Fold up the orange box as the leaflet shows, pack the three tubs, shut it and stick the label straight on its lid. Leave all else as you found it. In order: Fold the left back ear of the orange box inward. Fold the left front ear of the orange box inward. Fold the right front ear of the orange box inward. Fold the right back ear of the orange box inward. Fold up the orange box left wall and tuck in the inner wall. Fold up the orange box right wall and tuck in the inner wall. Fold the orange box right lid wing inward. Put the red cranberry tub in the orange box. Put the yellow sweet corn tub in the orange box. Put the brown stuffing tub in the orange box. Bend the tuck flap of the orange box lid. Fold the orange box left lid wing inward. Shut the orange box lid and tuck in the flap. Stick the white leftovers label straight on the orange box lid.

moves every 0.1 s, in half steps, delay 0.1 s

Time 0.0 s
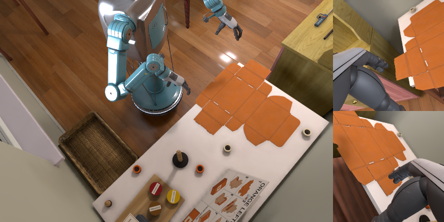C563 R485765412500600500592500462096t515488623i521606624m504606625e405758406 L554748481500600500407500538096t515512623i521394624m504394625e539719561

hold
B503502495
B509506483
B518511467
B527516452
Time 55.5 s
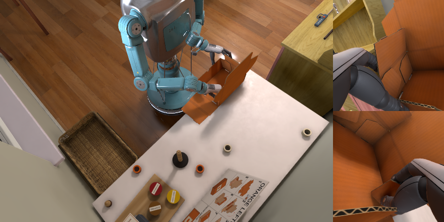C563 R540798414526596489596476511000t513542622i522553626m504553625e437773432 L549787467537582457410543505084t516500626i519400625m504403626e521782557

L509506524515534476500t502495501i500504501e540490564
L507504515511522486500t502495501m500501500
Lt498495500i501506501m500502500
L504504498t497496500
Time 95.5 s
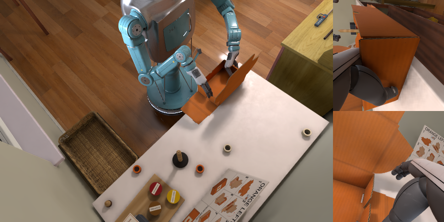C563 R520773417525597496543485411096t515477618i521616618m504617619e442778443 L571798452551574457568496573004t514462623i520443625m505442624e561767559

Rt500509505i500491506m500493505
Rt500511505i500491505m500491506
Rt500507503m500493504
hold
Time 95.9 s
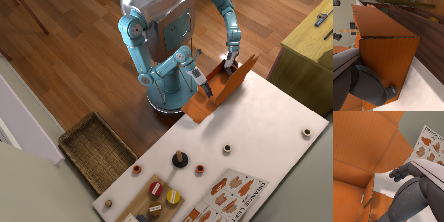C563 R520773417525597496543485411096t515487623i521607624m504607625e442778443 L571798452551574457568496573004t514462623i520443625m505442624e561767559

hold
Ri500499500m500499500
R497502498501500498500t500508501i500497501m500496500 L499504502502500501500t502487496i500510496m500505498
R479508492507492490500t500513501i500492501m500491500 L500502500505500506500t501496499i500503499m500502500
R459512485513482482500t500516501i500487501m500487500 L500500500512500511500t500501500i500499500m500499500
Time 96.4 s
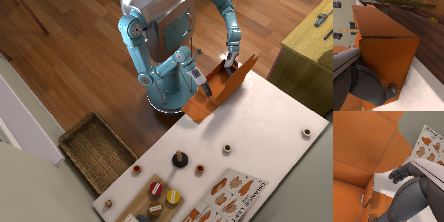C563 R518774416530596500546486412088t515497624i521600625m504601625e438778443 L570798452549577458568496573006t514463623i520442625m504442625e561767558

R448514479515476479500t500514500i500487500m500487500 L501498498513500512500t500501500i500499500
R448514479515476479500t500513500i500488500m500488500 L501496498515500513500t500502500i500498500m500498500
R449514482515476479500t500513500i500488500m500488500 L501494498515500513500t500502500i500498500m500497500
R449516482517476477500t500513500i500487500m500488500 L500490497514500515500t501506500i500494500m500493500
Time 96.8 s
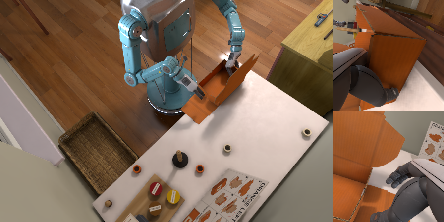C563 R509777413541590515557488419059t515512624i521585625m504586625e416776443 L570797452542584466569495573011t514465623i520440625m504440625e565765554

R450516480517478477500t500511500i500488500m500488500 L496474502520500520500t501512500i500488500m500488500
R450516480517478477500t500509500i500488500m500488500 L492454507527500527500t501517501i501484500m500484500
R451518486515484476500t500498500i500499500m500499500 L491444508529500529500t500520501i501482500m500483500
R452524492515492476500t501507499i500494499m500498500 L492442507526500529500t500518501i501484501m500484501
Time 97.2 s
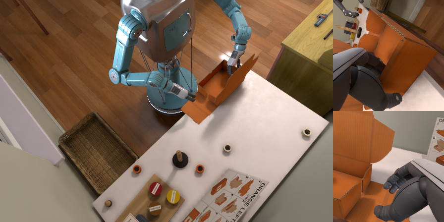C563 R497780410553578533567486427038t515521624i521573625m504575625e397769444 L568788454524596483570495572050t515485624i521420625m504420625e570760546

R454532501513504475500t500499500i500497500m500498500 L494440505523498529500i500490500
R457538508511514476500t500503500i500496500m500495500 L490442500520498527500i500495500
R458542513511518476500m500495500 L471462481515496521500
R457542515509518477500t500509498i500494499m500497499 L455486460511494516500
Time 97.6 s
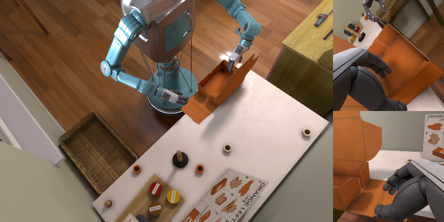C563 R489787411568565534557481420030t515524624i521569625m504570625e387766458 L563779452507600495568499573066t515493624i521413625m504413626e573755537

R456544512509520477500t502521494i500486496m500494498 L452510454507496510500
R459544512509520477500t500501500i500499500m500499500 L458528459502498507500
R470544510507516483500t499493502i500506501 L470550473500498503500
R482544507504510488500 L483566485
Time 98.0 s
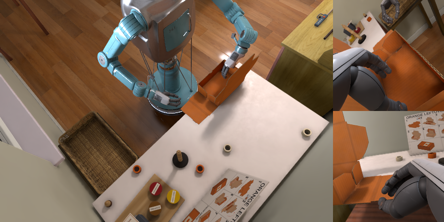C563 R482795413580553528544479413020t515531623i521565624m504568625e383764471 L556784445502600498567500574066t515493624i521413625m504413626e568757529

R494544505502506491500i500504501 L495576494
R498544503502504494500 L500574497
R499544502501504496500 L500556500
R499544502501504496500 L499534502
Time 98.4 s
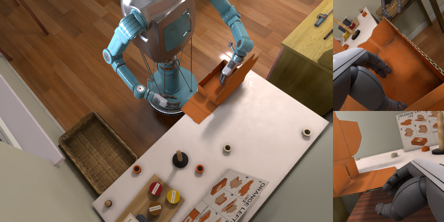C563 R481805413584548525539478411028t515526624i521569625m504568625e390769478 L555799444502600498567500574066t515494624i521413625m504413626e564761530

R499544504501504496500e523512509 L500522500
R502542501e514508498 L500522500
R510528490501502498500e511510486
R521510478e511512478
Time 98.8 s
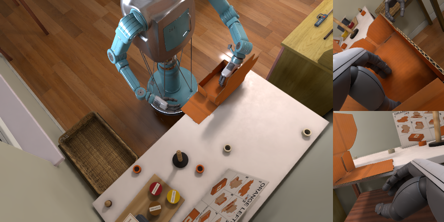C563 R481812413586546524537478410028t515526624i521569625m504568625e395771478 L555800444503600497567501574066t515495624i521414625m504414625e564761530

R527502473e517514477
R527500473e519514477 Li500498500m499498500
R529500474e516512475
R526500475
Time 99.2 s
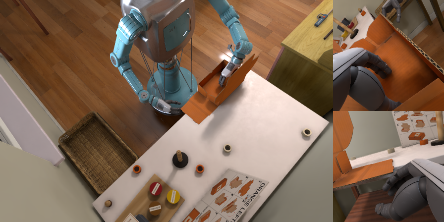C563 R487812408586546524537478410028t515526624i521569625m504568625e399774473 L555800444502600497567500574066t515495624i521414625m504413625e564761530

R517500483 Lt500498500i500497500
R508500493
Li499497500
Li499497500m500499500
hold
R500482500499500502500 Lt500497500i499496500
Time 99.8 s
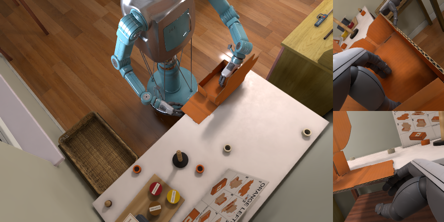C563 R489812406586546524537478410028t515526624i521569625m504568625e400775471 L555800444502600497567500574067t515495624i521414625m504412625e564761530

R497446500499498502500
R500422500495492504500
R507414500490486507500 Lt501497501
R516418502480476513500 L502520501
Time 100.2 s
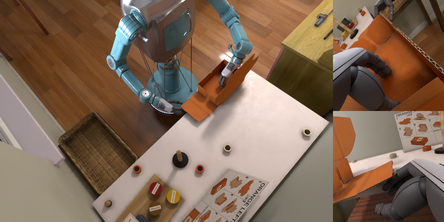C563 R489798406583550526542475413028t515526624i521568625m504568625e389769464 L555800444502600497567501574067t515494624i521413625m504412625e564761530

R525426503473464517500 Li500496501
R530438507465456517500i501500500 Lm501500501
R534448508460452513500 Lm501500500
R534458511458452509500 Lt500498500i500497500
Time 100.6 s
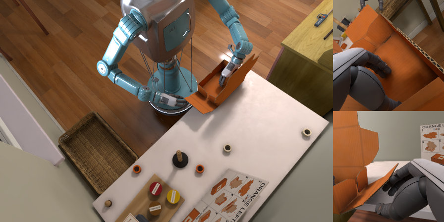C563 R493786408569564533565465432027t515526624i521568625m504568625e385762445 L555800444502600497567501574067t516494625i521413626m504412626e564761530

R536462512460452507500i500501500 Lt500493500i500503500m500503500
R538466513459452505500 Lt500486499i500508499m500505499
R540472513460452497500 Lt500481499i500511499m500506499
R541480515460452493500i500502500 Lt500483499i500510499
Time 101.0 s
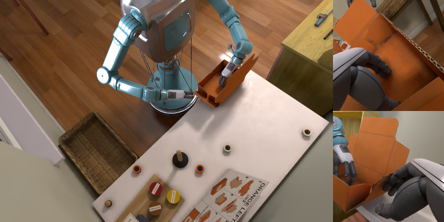C563 R500779411555577533584453472027t515526624i521568625m504568625e392760431 L555800444502600497567500574063t515493624i521413625m505416625e564761530

R543482517462452491500 Lt500491500i500506500m499500500
R545484516463452493500 Lt500497500i500501500m500498501
R550488517464450491500 Lt500501501i500499501m500497501
R553494516464450491500 Lt500503500i500498500
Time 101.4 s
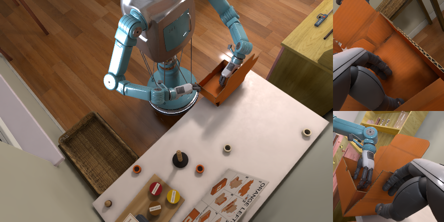C563 R510775415548583529581446522028t515526624i521568625m504568625e405762422 L555800443503600497567500574054t515486624i521418625m504416625e564761530

R554498518464450495500 Lt500504500i500497500m500498500
R555504516462452504500 Lt500505500i500496500
R553512512462454514500i500501501 Lm500498500
R542514507468466516500i500502501
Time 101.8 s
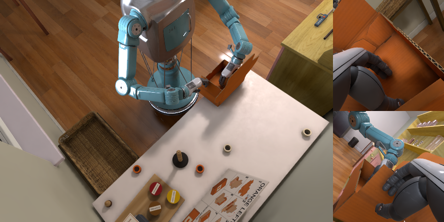C563 R519776418540589522568455558027t515526624i521567625m504568625e424760413 L555800443503600497567500574055t515487624i521419625m504415625e564761530

Lt500505500i500495500
R507506500496498502500i500504501 Lt500506500
Ri500505501
hold
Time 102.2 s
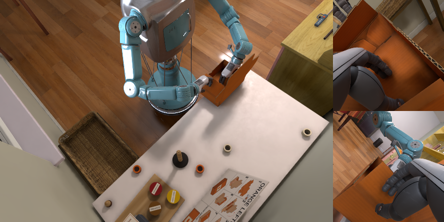C563 R523777419532593516563466570027t515526624i521566625m504568625e429758411 L555800443503600497567500574056t515487624i521418625m504414625e564761530

Ri500505501 Li500495501
hold
R510510500490504510500i500506501
R523520502474506525500
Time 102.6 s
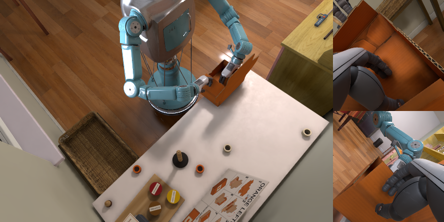C563 R523777419530594514564469571028t515526624i521568625m504568625e430757411 L555800443502600497567501574056t515487624i521418625m504414625e564761530

R528528499465508537500
R523530492465508541500
R514532491473506530500
R508534493481504509500i499500500
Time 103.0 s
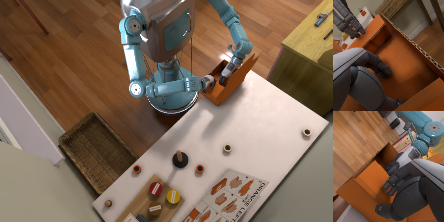C563 R527783417506599490570503571030t515526624i521573626m504568625e441753407 L555800443502600497567501574056t515487624i521418625m504414625e564761530

R507534498482502494500i499498500
R510532497474504488500
R511524498477504491500i500497499
Ri501497499m500501501
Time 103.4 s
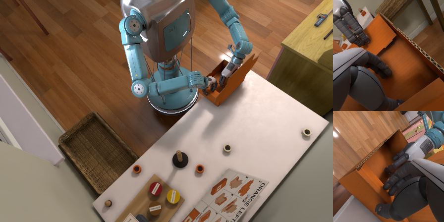C563 R528788417511596476572509569029t515526624i521571626m504568625e439755409 L555800443502600497567501574057t514488624i521418625m504414625e564761530

Rm500500501
Ri500498500
Ri500497500
R501508496498500496500
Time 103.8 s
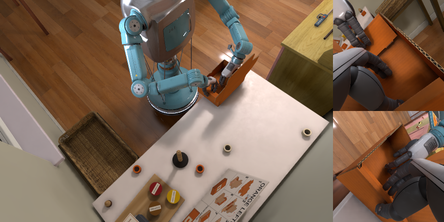C563 R529788417512596474572510568029t515526624i521569625m504569626e439755409 L555800443502600497567501574057t515488624i521418625m504414625e564761530

R508522489486498485500
R517536480476498475500
R519546477473500470500
R518542476473500470500m500496499
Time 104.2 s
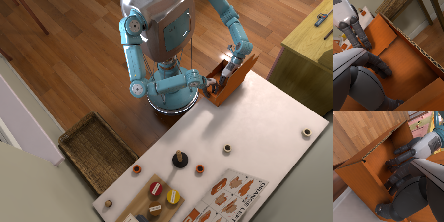C563 R532792414523590464573509568028t515525624i521568625m504569626e434759412 L555800443502600497567501574057t515488624i521418625m504414625e564761530

R510528480483498480500i500501500m500494499
R503514485493498490500
R500508487499500494500i500499500m500501500
R498508486499500494500t502514497i499490498m500497499
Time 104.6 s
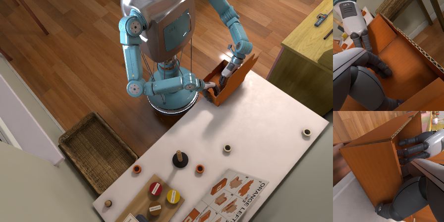C563 R534797411535582455573506568027t515525624i522569625m504565625e430761414 L555800443502600497567501574057t515488624i521418625m504414625e564761530

R499508484t503526492i499482495m500492497
R499508482500500497500t504532487i499477492m500488496
R504508478498500496500t503529488 L508522499
R511508476495500496500i499477492m500487496 L513520492
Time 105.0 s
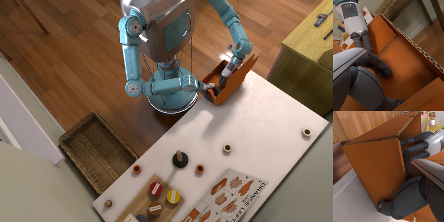C563 R534797410539581455572503569018t516533623i522566625m504564624e429761414 L555800443502600497567501574057t515487624i521417625m504414625e564761530

R513508475495502496500 L518520489
R515506479495502496500i498482493 L520522487
R516504485496502495500t504523490i498486495m501491497 L520520487
R515504486494500495500 L517520490
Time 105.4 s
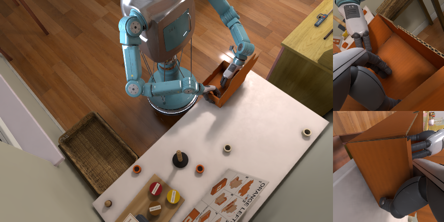C563 R536798406541578452573504568004t514539621i521557623m504559623e430761414 L557800441502600497567501574063t518491624i522415626m504414625e564759526

R510506490488500489500 L515520493
R504508495483502483500t505525489i500485494m500489496
R498510499480502480500
R498512499481500481500i500484494m500488495
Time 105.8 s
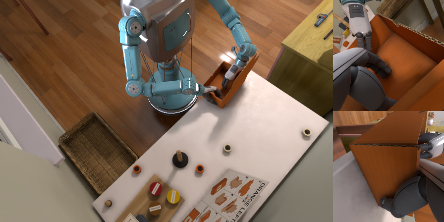C563 R538797405549568445573503568004t514539622i520557623m504559625e427763417 L559800439502600497567501574064t518492624i522413626m504414625e564759525

R500512497487500488500
Rt504527487i500484493m500490495 L504522501
hold
hold
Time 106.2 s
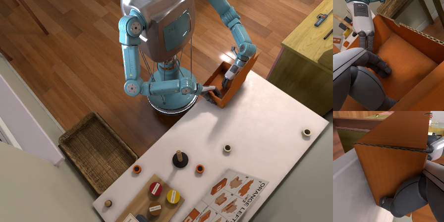C563 R538797405550566443573503568004t515538622i523556624m504558625e427763417 L559800439502600497567501574064t518492624i522413626m504414625e564759525

hold
R498518499487500488500t503521491i497488495m500492496
R498520499483500485500t502517493i497490496m500493497
R497520498485502487500t502514495i497493497m500494498
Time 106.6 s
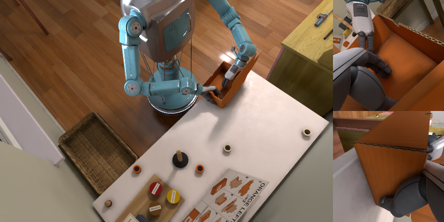C563 R538797405551564443573503568005t515538622i522556624m504558625e426764417 L559800439502600497567501574064t518492624i522413626m504414625e564759525

Rt502512496i498494498m500495498
Rt502510497i499495498m500495498
Rt502509497m501496498
Ri500496499
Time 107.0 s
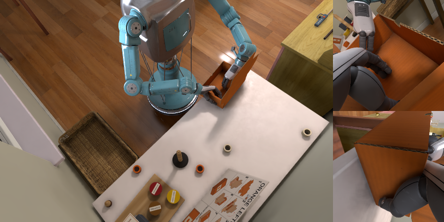C563 R538797405551563442573503568006t515537623i521557624m504559625e426764418 L559800439502600497567501574064t518492624i522413626m504414625e564759525

Rt501508498m500496498
hold
R498520499492496491500t501516494i499490496m500493497 L504520501
R498514499498492499500t503526488i499484493m500489495 L503518502
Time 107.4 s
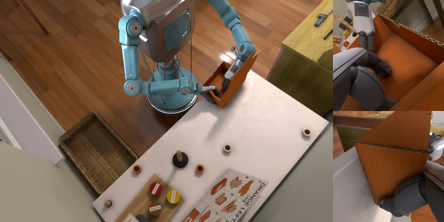C563 R538797405551564443573503569006t516537623i521557624m504559625e426763417 L559800439502600497567501574064t518492624i522413626m504414625e564759525

R501508498505488504500t503528487i499483492 L502514501
R500500500508484506500t504529486i499482492m500489495 L500508500500500500500
R498498499508488506500i498483492 L502506497500502500500
R498498499504498501500 L509506492500506500500
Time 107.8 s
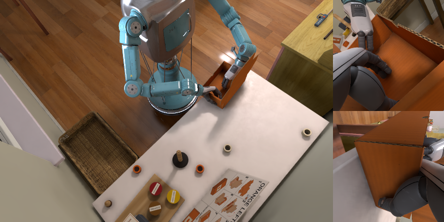C563 R538797405551571451567504574004t516538623i525556624m503557625e428758411 L559800439502600497567501574065t517493624i521413626m504413625e564759525

R498500499501508498500 L511506488500510500500
R501498496500512497500t503526488i499484493m501491496 L512506487500512500500
R502498497498512499500t504528486i500482492m502490495 L514506488500512500500
R502498497500510500500 L514508488498512499500
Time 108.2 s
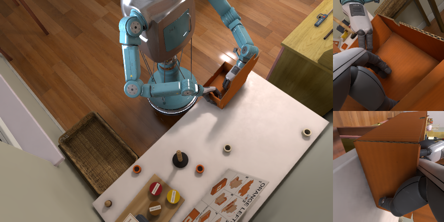C563 R538797404548571448571503570004t515538623i521556624m503557625e428760413 L560800437501600497572501569065t517493624i521413626m504413625e564756520

R500500497500508500500 L512508491498510499500
L506508495
L504508498
hold
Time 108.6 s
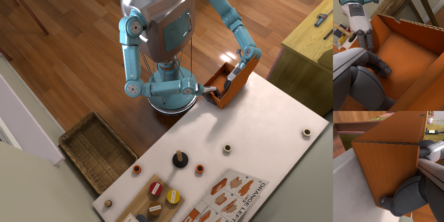C563 R538797404546571446574503567004t516538623i523556624m505558625e428761414 L562800435501600497576501565065t517493624i521413626m504413625e564754518

L503508500500500500500
hold
L503506500500498500500
R500500500500498500500 L502502501500490500500
R500500500500494500500 L500496500501482498500
R500500503500492500500t503522490i497486493m500492496 L497490500501476498500
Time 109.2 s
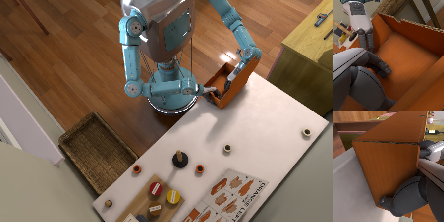C563 R538797404547571447573503568004t516538623i523556624m505557625e428760413 L562800435502600497573501569065t515493624i521413626m504413625e564755519

R498502499500492500500t503521491i497486494 L497486498500478500500t500501500m500499500
R496502485t503520492i498487495m500493497 L490492483500486500500
R495502469500500500500t503519492 L482498464500498500500
R491502461500502500500 L476500455
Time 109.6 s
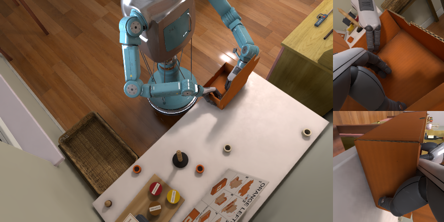C563 R537797401549571448570503571004t516538623i521557625m505558625e427758411 L560798432502600498564500577066t515493624i521413626m504413625e563755518

R491502458498504499500 L476500455500504500500
R493502460498504499500 L477500458500504500500
R493502460498504499500 L478500456498504499500
R493502460498504499500i499487494 L476500455498504499500
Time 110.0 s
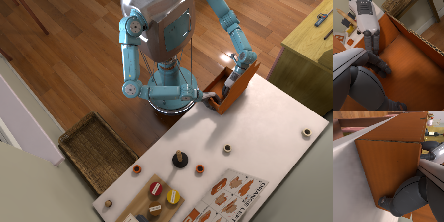C563 R536797393547570447572504569004t516538623i521557625m505558625e426755409 L555798422502600498566500575066t515493624i521413626m504413625e559751509

R491502458498504499500t503521491i499486493m500492496 L475500457500504500500
R493502460t503524489i499484492m500491496 L475502457500504500500e482462454
R493502462500502497500t503527487i499482491m500491495 L478502459e484458458
R495502476t503526488i498482492m500491496 L489500474e490472473
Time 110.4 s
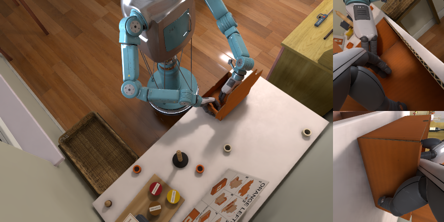C563 R534797385546570445574504567004t517538623i522557624m505557625e426753407 L551798414502600498568500573066t515493624i521413626m504413625e555744499

Rt503527487 Le497492490
R501502498498500499500t503528486i498481491m500490495
Ri502482492
L500500500
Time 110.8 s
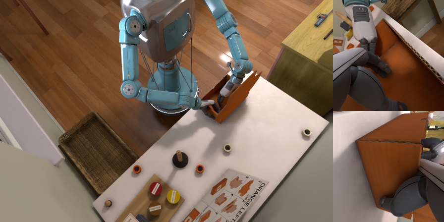C563 R534797383546570445574503567004t514538623i516556624m504557625e426752407 L550798412503600498568500574066t515493624i521413626m504413625e554743498

R502500501502500501500t503515494i502490496m501495498 L498502499
R503500500505500506500t499500500i499500500m501500500 L494504501
R503498500510500510500t500499500i499501500m500501500 L492510501
R501496498513500512500t500499500i499502500m500502500 L494516501e501498498
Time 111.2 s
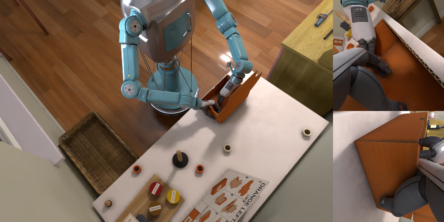C563 R534797383542574448574504567007t514536623i517558624m504558625e428751406 L549799412502600498568500574066t515493624i521413626m504413625e554744498

R501494498515500513500t500499500i499502500m500502500 L498520499e499494494
R503496500514502515500t500498500i499502500m500503500 L501520498e496496495
R499480504517502520500t500492500i500507500m500507500 L502524501i500499499e495500496
R493448510527502530500t501491500i502507501m500507500 Li500498500
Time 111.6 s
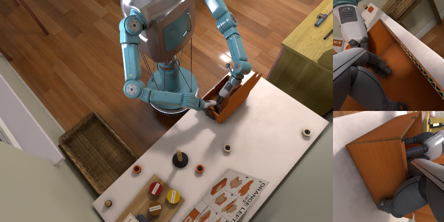C563 R534796384534582455574506567012t514533624i516560624m504561625e433748404 L548800411502600497568501573066t515495624i521415626m504413625e554742497

R488424513533502537500t501493501 Lt500499501i500497500
R487416515536502539500t501497501i503503501 L504524505t500498501i500496500
R482430504541512533500t500507501i503496501m500494500
R477452483546532522500t500512500i503490500m500489500
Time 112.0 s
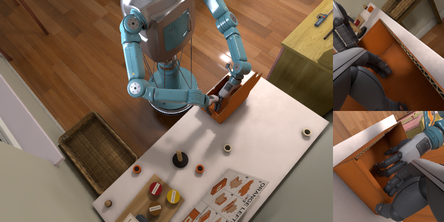C563 R530781387511596475574509567026t515526624i519566625m504567625e442739399 L548800411502600497568500573066t515495624i521415625m504412625e554742497

R474474468549548514500t501509498i501495499m500497499 Li500496500
R471480461549554511500t500502500i500498500m500499500 Li500495500
R470482460549556511500t500501500i500499500m500499500 Lt500498500
R469482462547556510500t501511497i500491498m500494499 Lm499501500
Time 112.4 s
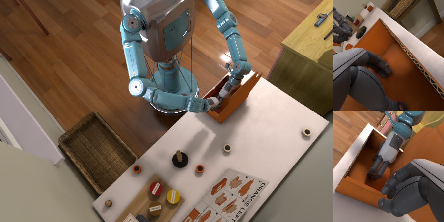C563 R523775383498600509592499540011t515535624i521560625m504561625e441737398 L548800411503600497568500573066t515494624i521414625m504412625e554742497

R473486460547556507500t500501500i500498500m500498500 Li499494501
R479488455548554503500t500502500i500498500m500499500
R487490450546556494500t501511496i499493497m500496498 Lt500498501
R494492448546556489500t500499500i500499500m500499500
